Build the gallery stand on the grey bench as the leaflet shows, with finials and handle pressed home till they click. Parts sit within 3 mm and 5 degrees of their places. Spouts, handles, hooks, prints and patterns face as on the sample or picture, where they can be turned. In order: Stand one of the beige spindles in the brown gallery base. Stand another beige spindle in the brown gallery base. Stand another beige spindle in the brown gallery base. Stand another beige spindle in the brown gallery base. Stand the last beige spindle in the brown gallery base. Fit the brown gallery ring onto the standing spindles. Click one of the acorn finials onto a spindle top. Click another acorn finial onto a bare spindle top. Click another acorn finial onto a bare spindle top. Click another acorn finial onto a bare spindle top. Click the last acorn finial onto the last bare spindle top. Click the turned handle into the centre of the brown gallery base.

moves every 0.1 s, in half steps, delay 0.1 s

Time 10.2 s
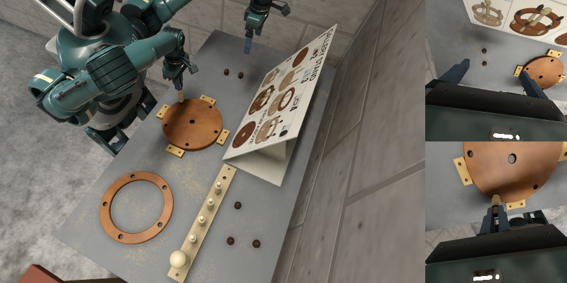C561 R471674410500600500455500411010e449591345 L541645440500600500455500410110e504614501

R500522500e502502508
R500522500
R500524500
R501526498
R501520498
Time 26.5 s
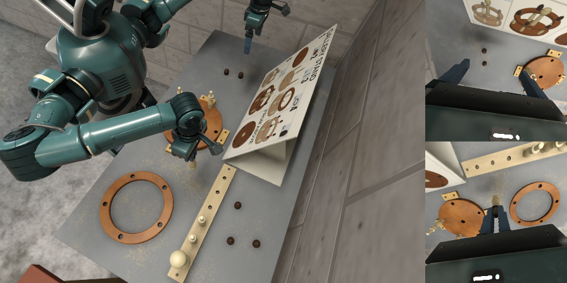C561 R485651331500600499455499410010e416597300 L541645440500600500455500410110e504614501

R449474591e489466522
R448476593e493466524
R449478595e498468527
R449480595e500466531
R448484593e502466534
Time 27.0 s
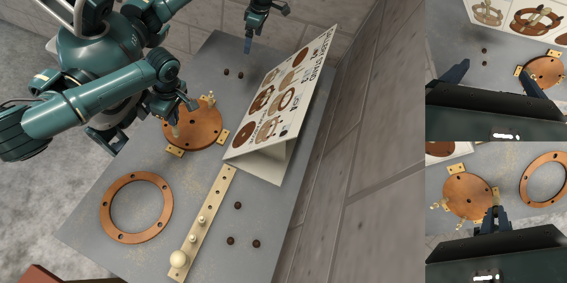C561 R470645356500600499456499410010e415587308 L541645440500600500455500410110e504615501

R447486594e505464538
R450492594e507466542
R458506577503500499500e509474538
R469522554
R485540528
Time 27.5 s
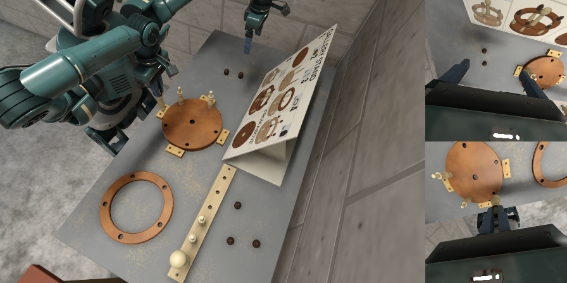C561 R457644379500600499455499410010e417579318 L541645441500600500455500410110e504614501

R496552510
R500558500e520508503
R500556500e518506504
R500554500500500500500e520508505
R500548500
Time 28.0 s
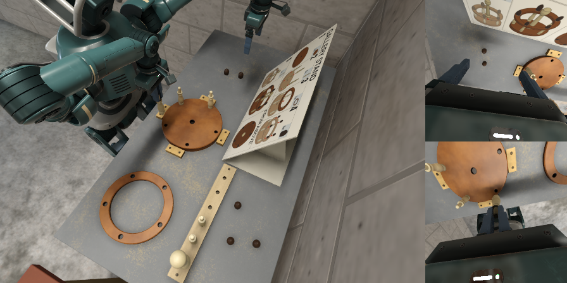C561 R456658382500600500455500410010e423581319 L541645440500600500455500410110e504614501

R500530500
hold
hold
R500500500
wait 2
R500520500
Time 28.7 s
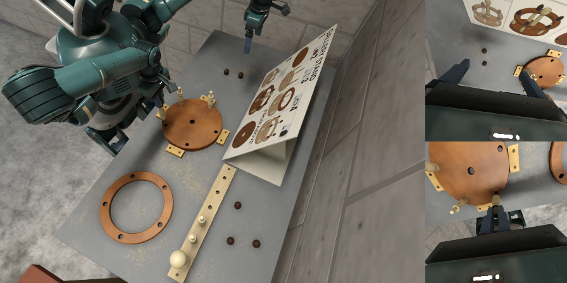C561 R457664382500600500455500411010e424582320 L541645440500600500455500410110e504614501

R500540500
R500544500
R500540500e517504510
R500532500
R500524500
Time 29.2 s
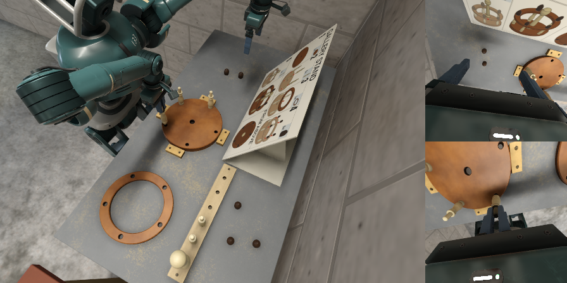C561 R457674382500600500455500411010e429584322 L541645440500600500455500410110e504614501

R500522500
R500520500
R500522500
R500524500
hold
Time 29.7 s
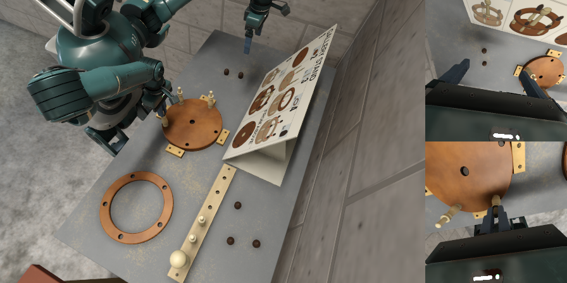C561 R457679382500600500455500411010e432585323 L541645440500600500455500410110e504614501

hold
hold
R500508500
R500500500
hold
R500500500500500500515
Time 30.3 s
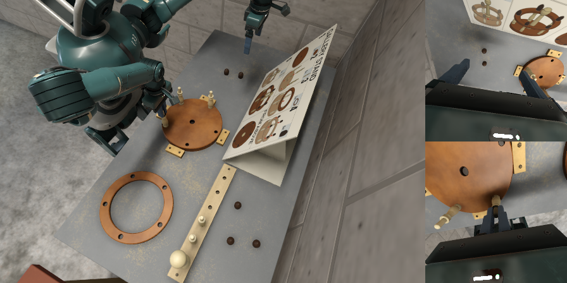C561 R457679382500600500455500411010e432585322 L541645440500600500455500410110e504614501

hold
hold
hold
hold
hold
R500476500
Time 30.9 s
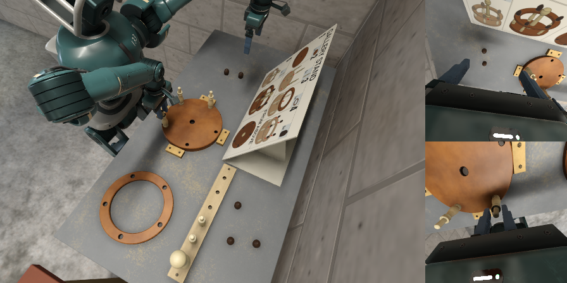C561 R457679382500600500455500411025e432585322 L541645440500600500455500410110e504614501

R502454497e472488488
R509452477500502500500e464492475
R518460455e463504461
R529472429500504500500e460516447
R538482411500506500500e459524444
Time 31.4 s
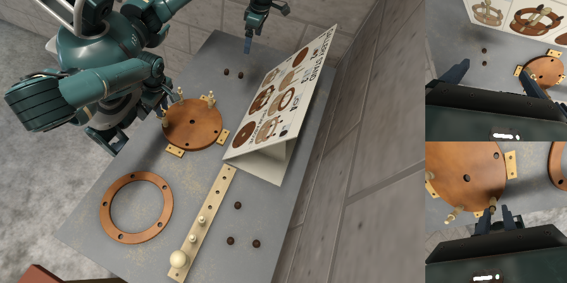C561 R460668372500600500454500411025e422585314 L541645440500600500455500410110e504614501

R541488403e461530445
R542490401500504500500e465530453
R542494401497506501500
R540496400497506501500
R542496401498506499500
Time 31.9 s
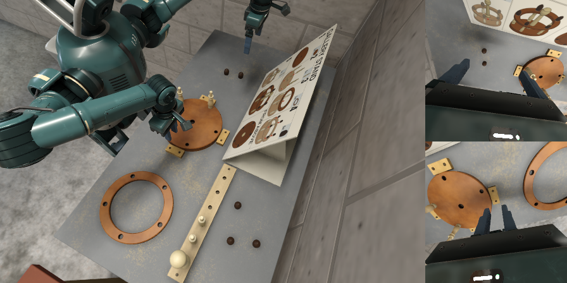C561 R471665345500600500449500414025e413594301 L541645440500600500455500410110e504614501

R542498401e485524479
R542498401500504500500e492520486
R542500401500506500500e499522486
R542502401498506499500e506520490
R542502401498506499500e512522491
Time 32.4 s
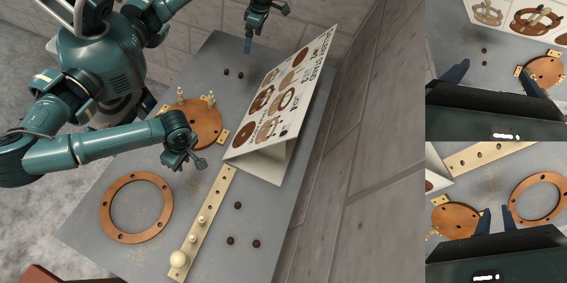C561 R482664318500600501445501416025e411600296 L541645440500600500455500410110e504614501

R541504403497504501500e519534488
R542506404498504499500e525536490
R542510404498506499500
R539514409
R528524435498504499500
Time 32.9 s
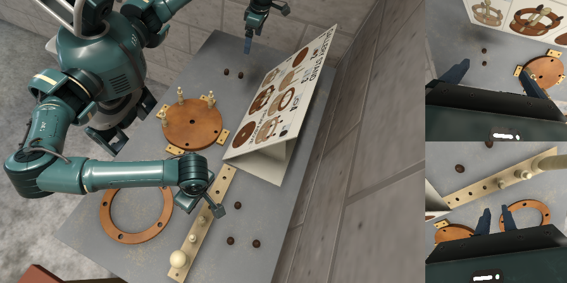C561 R493667291500600500441500419025e418609295 L541645440500600500455500410110e504614501

R516528463
R508520484
hold
hold
hold
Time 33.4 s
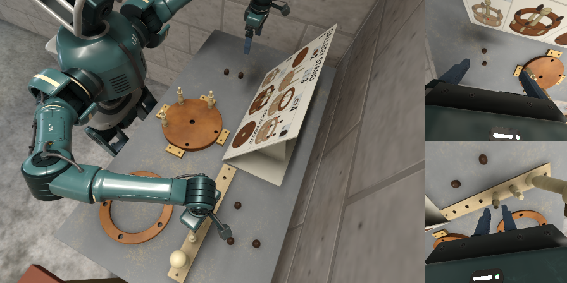C561 R495671286500600500440500420025e421612294 L541645440500600500455500410110e504614501

hold
R500518500
R502534501
R500540500
R500534500
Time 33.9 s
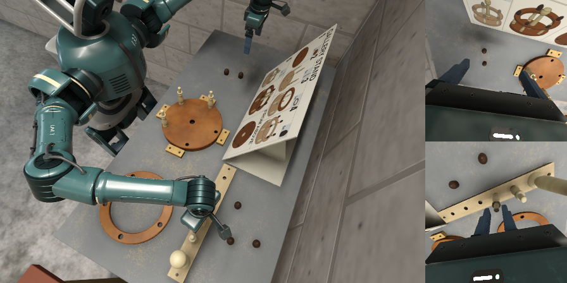C561 R495676286500600500440500420025e421614294 L541645440500600500455500410110e504614501

R500520500
R502506501
hold
R500500500500500500475
hold
hold
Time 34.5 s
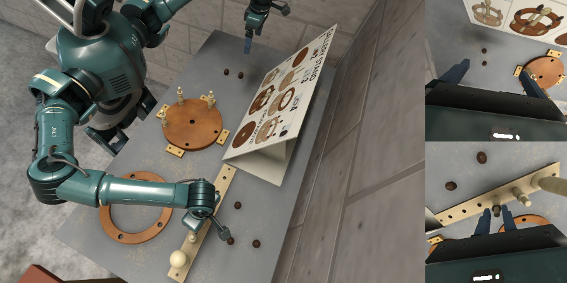C561 R495679286500600500440500420018e421615293 L541645440500600500455500410110e504614501

hold
hold
hold
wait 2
R500478500
R501456505
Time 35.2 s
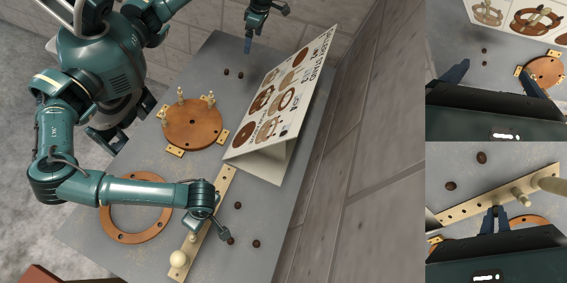C561 R495677286500600500440500420010e421615294 L541645440500600500455500410110e504614501

R505446531
R507450558
R512458580
R514468593
R512474599
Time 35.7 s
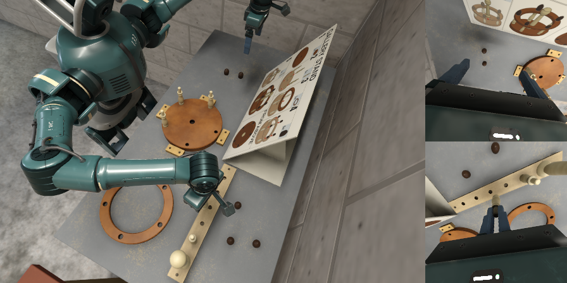C561 R498665302500600499440500420010e423608297 L541645440500600500455500410110e504614501

R511478601e523474528
R512482599e528474531
R514486600e531478533
R515488603e534480537
R513490602e536482541
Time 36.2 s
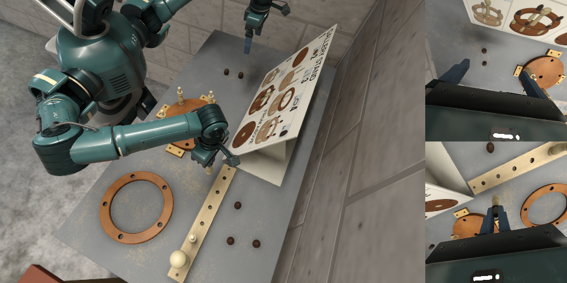C561 R502660330500600500440500420010e431601306 L541645440500600500455500410110e504614501

R513490602e537484544
R513492602e537488546
R513496602e539488552
R514498600e539490555
R515502598e538494556
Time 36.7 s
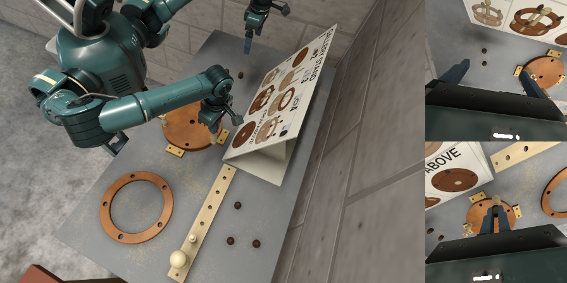C561 R505659358500600499440499420010e442598320 L541645440500600500455500410110e504614501

R511510593e537500555
R508520568e527506540
R505526538
R502520513
R501508503
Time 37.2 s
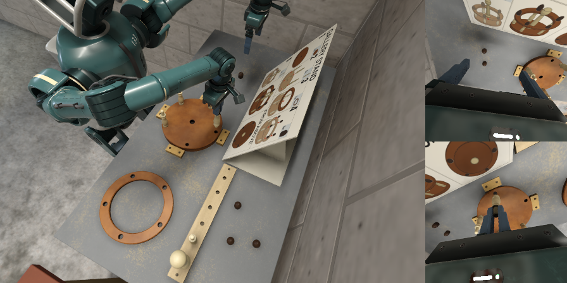C561 R507664374500600500440500420010e449599329 L541645440500600500455500410110e504614501

hold
R500500500
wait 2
R499520502
R500540504
R500546504
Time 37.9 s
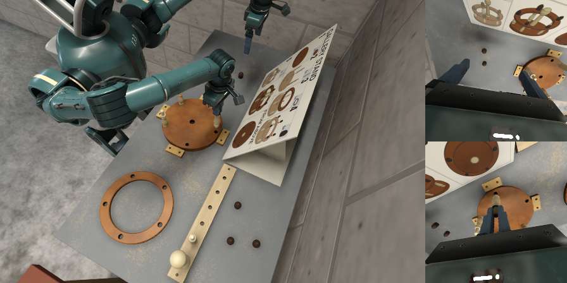C561 R507667374500600500440500420010e450601329 L541645440500600500455500410110e504614501

R501540503
R499532502
R497526501
R498520499
R500522500
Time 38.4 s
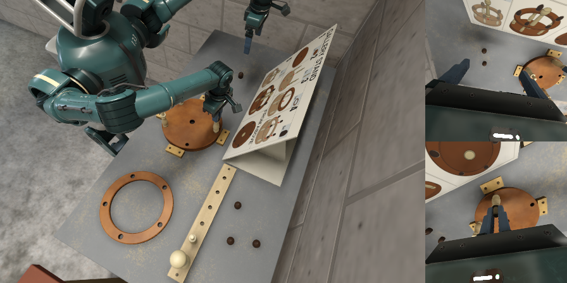C561 R507675375500600500440500420010e451604328 L541645440500600500455500410110e504614501

R500528500
R500530500e505508503
hold
R500520500
hold
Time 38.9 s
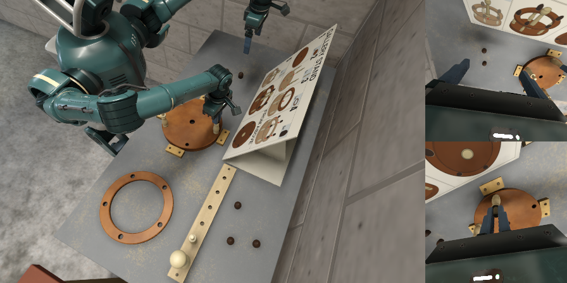C561 R507678374500600500440500420010e452605328 L541645441500600500455500410110e504614501

hold
R500510500
R500502500
R500500500
R500498500500500500515
hold
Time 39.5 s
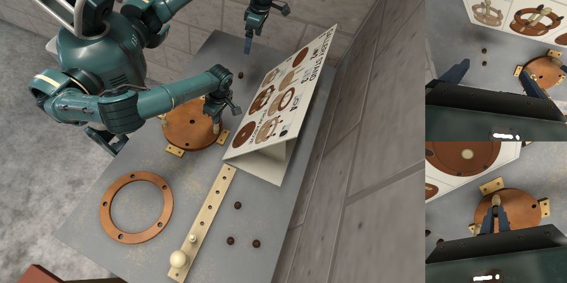C561 R508678374500600500440500420014e452605328 L541645440500600500455500410110e504615501

hold
R500500500
hold
hold
R500478500
R500456496
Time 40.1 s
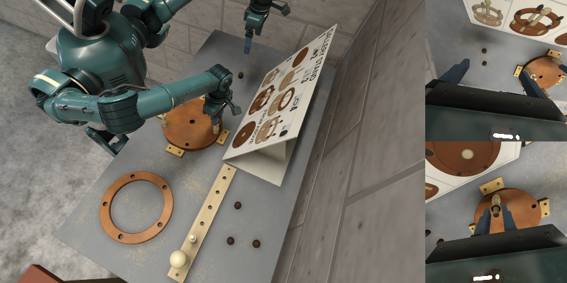C561 R507676375500600500440500420025e451604328 L541645440500600500455500410110e504614501

R497450475500504500500
R491460450498508499500
R488472424497510498500e461478457
R484480403495514497500e453482450
R482488395495516497500e450492444
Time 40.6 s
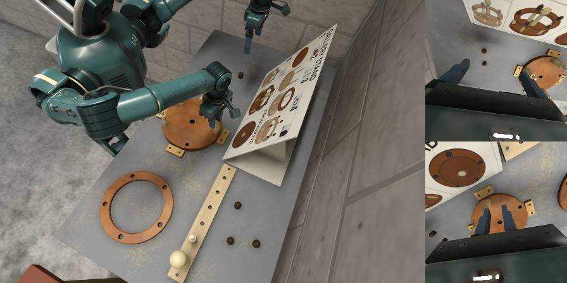C561 R505666359502600498434499425025e442599319 L541645440500600500455500410110e504614501

R482492395497516498500e449496445
R483492394497516498500e450498451
R483494394495516497500e451502454
R482496395495514497500e452506456
R480498394495514497500e453506462
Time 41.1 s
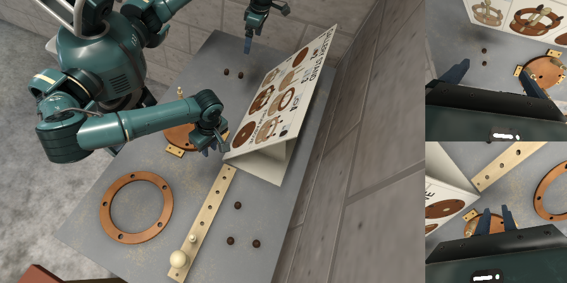C561 R499664330504600494424499435025e428599306 L541645440500600500455500410110e504614501

R481498392495516497500
R482498395495516497500
R483500394495516497500
R483502394495514497500e466528467
R482506395495514497500e469530470
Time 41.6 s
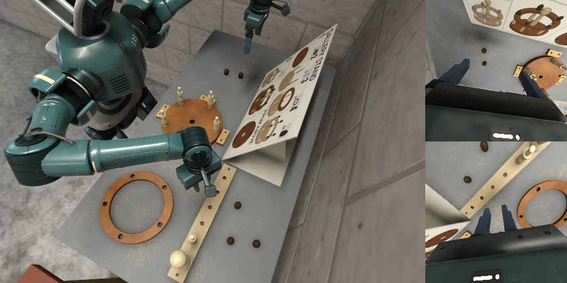C561 R494664300506599489415499447025e417604296 L541645440500600500455500410110e504614501

R482508395495516497500
R482508395495516497500
R484514403497514498500e484532481
R487522429497510498500e487532483
R493528458497506498500
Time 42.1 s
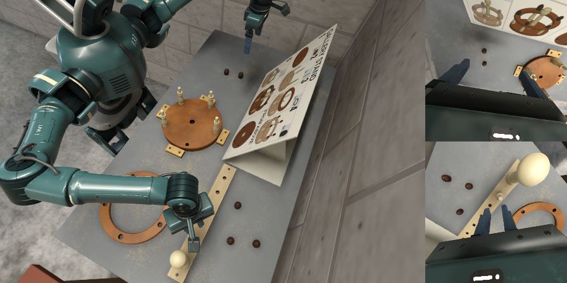C561 R489668274507599485409500459025e411612291 L541645440500600500455500410110e504614501

R497520482
hold
hold
hold
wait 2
R502518501
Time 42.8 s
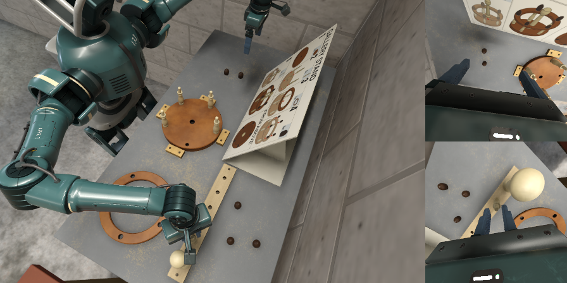C561 R489670272507598484408500460025e411613290 L541645440500600500455500410110e504614501

R501536498
R499540497
R500534500
R499520502
R500506500
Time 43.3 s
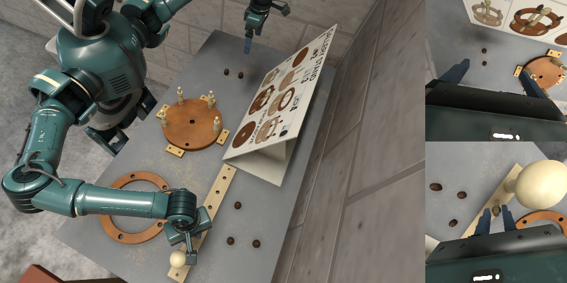C561 R489679272507598484408500460025e411616289 L541645440500600500455500410110e504614501

hold
R502500501500500500475
hold
R500500500
hold
hold
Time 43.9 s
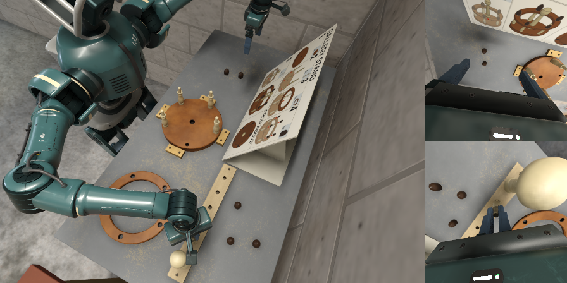C561 R489679272507598484408500460010e411616289 L541645440500600500455500410110e504614501

hold
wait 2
R500478500
R500456504
R497448528
R493450557
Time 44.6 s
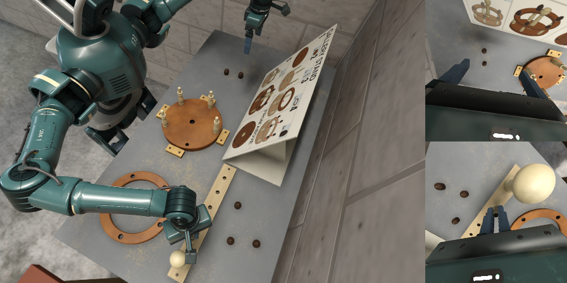C561 R489671275507598484408500460010e410613290 L541645440500600500455500410110e504614501

R492456577
R490466590e495468511
R487476598
R486480599502502501500
R489482599
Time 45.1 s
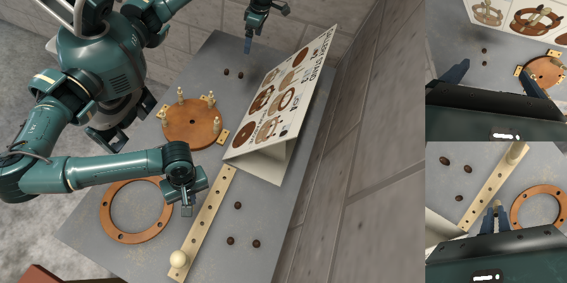C561 R486662299507598483408500460010e409606293 L541645440500600500455500410110e504614501

R489484599502500501500
R488486600e517470522
R488488600
R488490600
R488494600
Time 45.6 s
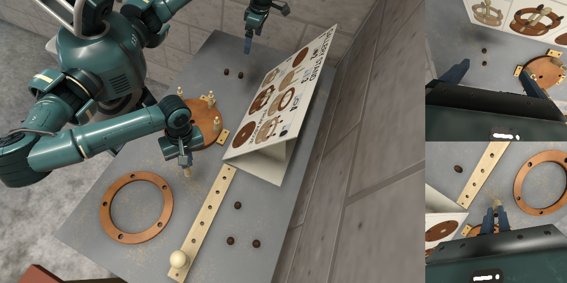C561 R483659327507598484408500460010e415599299 L541645440500600500455500410110e504614501

R488496600
R486498599e536470541
R487502598e536470545
R489508591e538478545
R493520566
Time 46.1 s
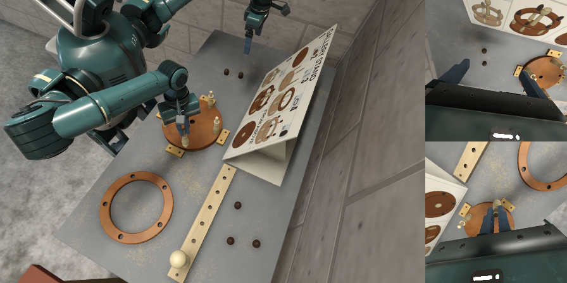C561 R480659354507598483408499460010e425591310 L541645441500600500455500410110e504615501

R496526537
R498520515
hold
R500502500
hold
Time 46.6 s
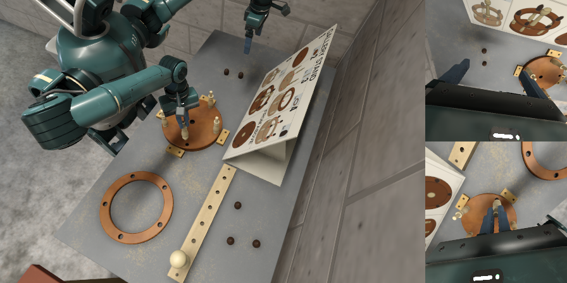C561 R479663359507598484408500460010e428592312 L541645440500600500455500410110e504614501

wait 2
R502520501
R503540502
R502544501
R500538500
R500530500
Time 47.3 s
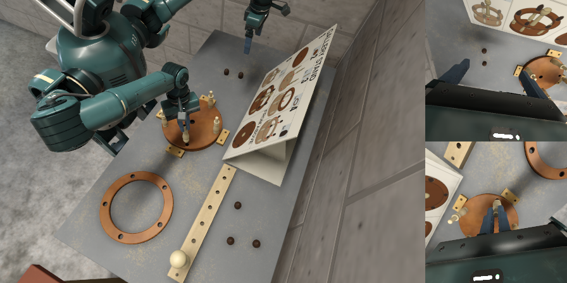C561 R480671359507598484408500460010e432595312 L542645440500600500455500410110e504614501

R500524500
R500522500
R500522500e507502504
R499524502
R499524502
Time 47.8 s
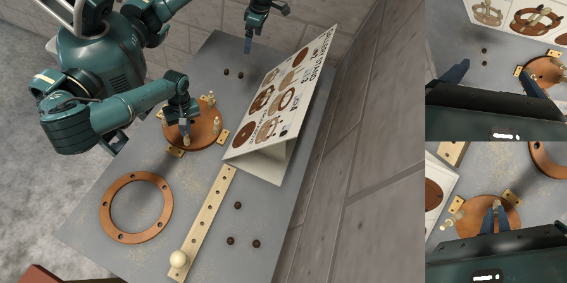C561 R480677359507598484408500460010e434596312 L541645440500600500455500410110e504614501

R500518500
R500514500
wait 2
R500506500
R500500500
hold
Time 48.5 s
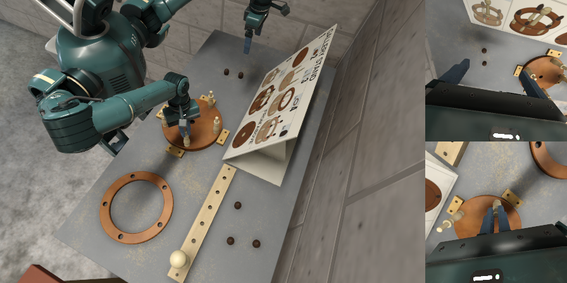C561 R480678359507598483408500460010e434597312 L541645441500600500455500410110e504615501

R500498500502500501515
hold
hold
R500500500
hold
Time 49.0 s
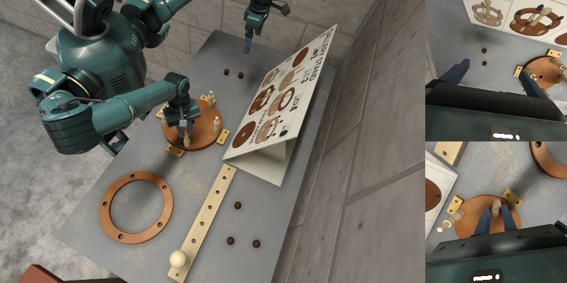C561 R480678359506599484408500460025e434597312 L541645440500600500455500410110e504614501

hold
R500478500
R497456498
R485454482500498500500
R469464462502498501526
R449476441503496502500e426502448
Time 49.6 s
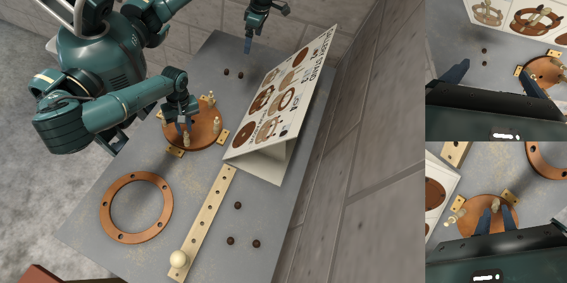C561 R478670356507599485409500460026e427595308 L541645441500600500455500410110e504614501

R437486426503494502500e407512438
R431496421505494503500e399526436
R431500421505494503500
R430502419502494504500
R430506419502494504500
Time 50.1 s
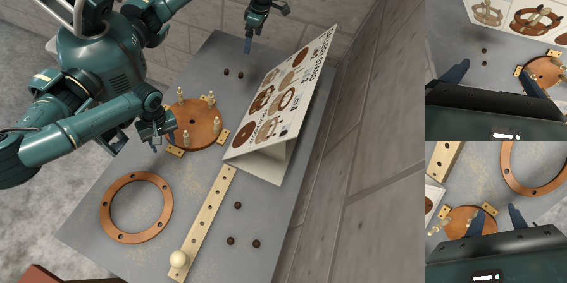C561 R460667336506599489411500455051e398603292 L541645440500600500455500410110e504614501

R431508418505496503500
R431510418505496503500
R431514418502494504500
R432518419502494504500
R431522421502494504500
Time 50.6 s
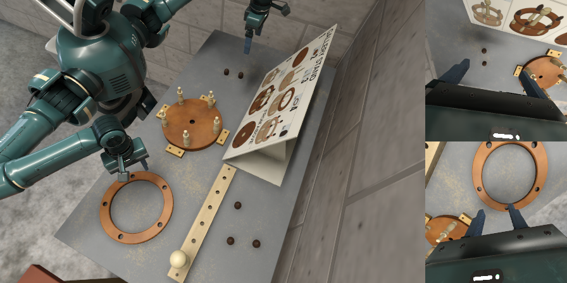C561 R441670314504600494413501450051e368627287 L541645440500600500455500410110e504614501

R433526422502494504500
R436532421502494504500
R436540424504496505500
R440554430504496505500e442550537
R447564437502494504500e450530535
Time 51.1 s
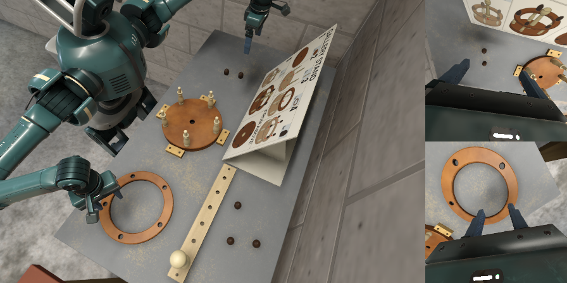C561 R423679294502600499416501446051e348648295 L541645440500600500455500410110e504614501

R465564458e464520527
R483556478499498502500
R495532492
R498512499
R500502500
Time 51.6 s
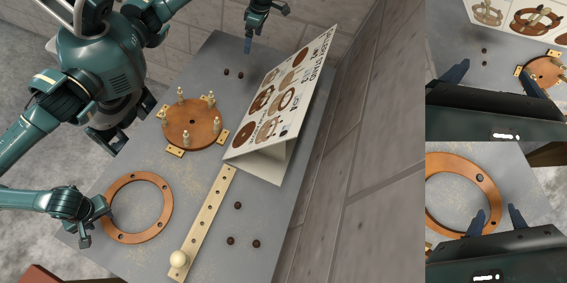C561 R416693286500600500418500443051e343651300 L541645440500600500455500410110e504614501

hold
hold
R503514499
R504528498
R502536497
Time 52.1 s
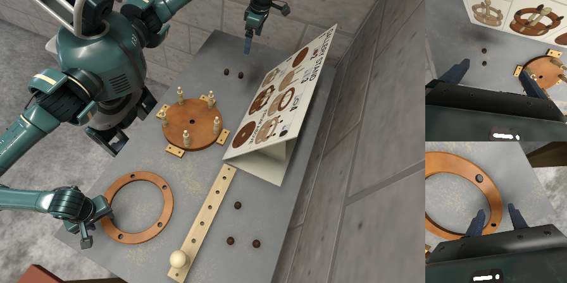C561 R416696286500600500418500443051e343650299 L541645440500600500455500410110e504614501

R501536498
R501532498
R500526500
R500516500
hold
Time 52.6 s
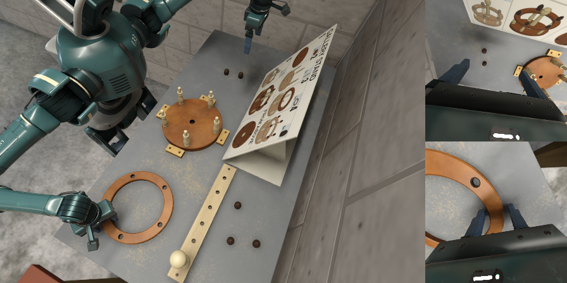C561 R417703286500600500418500443051e343649300 L541645440500600500455500410110e504614501

hold
R500500500500500500460
R500500500500500500460
R500500500500500500460
R500500500500500500460
hold
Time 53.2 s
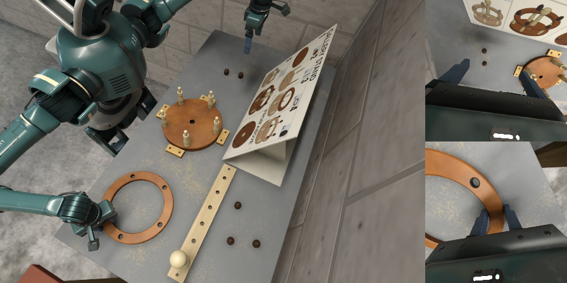C561 R417704286500600500418500443034e343649300 L541645440500600500455500410110e504614501

hold
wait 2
R502476504
R505452508500498500500
R514432520500496500500
R521420531502496501500
